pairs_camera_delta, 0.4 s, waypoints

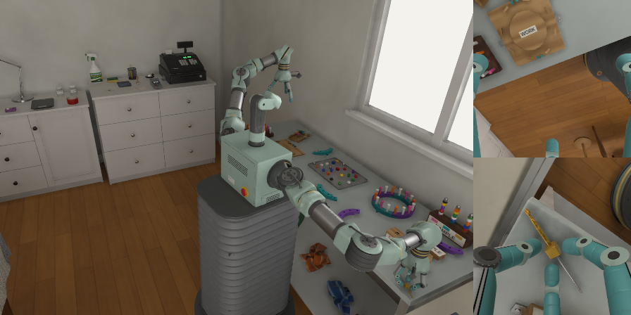R 634 464 1285, -2 87 49, -48 -43 76, 28, tips 0 -22 146, 19 11 146, -19 11 146. L 252 -349 1957, -2 87 49, 55 42 -73, 142, tips 0 82 147, 71 -41 147, -71 -41 147. Base. Camera 1044, 2 -87 -49

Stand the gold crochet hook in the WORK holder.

R: position x=+0 y=+6 z=+3 rotation rx=+0.1 ry=+0.0 rz=-0.1 grip=-2 thumb thumb_x=+0 thumb_y=+2 thumb_z=+0 index index_x=-2 index_y=+0 index_z=+0 middle middle_x=+2 middle_y=-1 middle_z=+0 | L: position x=+0 y=+0 z=+0 | base forward=+0 left=+0 turn_left=+0.0
